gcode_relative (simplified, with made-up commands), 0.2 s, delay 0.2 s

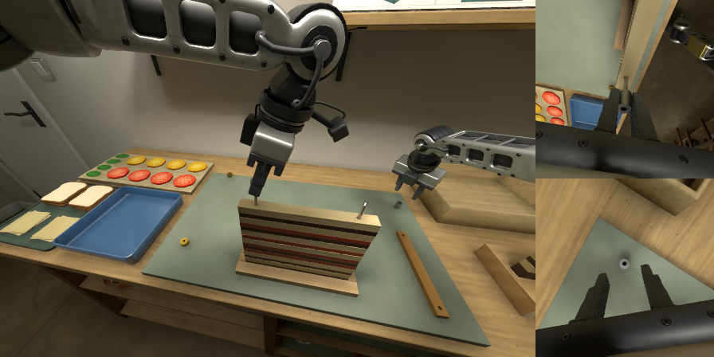R 571 -462 105, 17 -24 -96, -83 -56 0, 43. L 371 19 300, 5 29 -95, -99 15 0, 16. Base. Head 0 38. Camera 126 0 502, 79 0 -61, 0 -100 0

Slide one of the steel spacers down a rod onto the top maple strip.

T2 G91 G1 X1.5 Y-2.7 Z-1.2 A0.0 B0.0 C0.0 S0.0
